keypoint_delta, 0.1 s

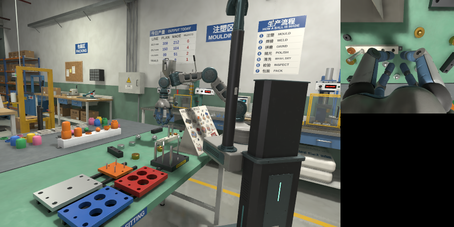R -40 243 1242, -1 100 0, -98 -1 -21, 28, tips 0 -23 157, 24 0 158, 0 24 157, -23 0 158. Base. Camera 1207, 1 15 99, 100 -5 0

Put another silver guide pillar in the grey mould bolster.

R517509552504500503495500501t500500500i500500500m500500500r500500500 B500500500
